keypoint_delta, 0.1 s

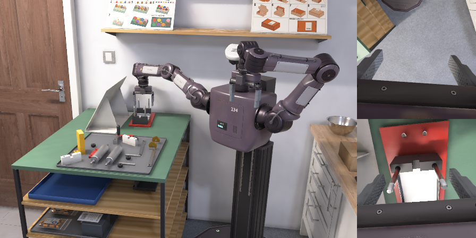R -223 679 2273, 0 100 0, 100 0 -6, 107. L 271 395 1376, 0 100 0, 70 0 -72, 110. Base. Camera 779, 1 33 95, 100 -2 0

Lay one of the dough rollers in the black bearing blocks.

R496478481500500499500500499 L500500500500500500500500500 B500500500
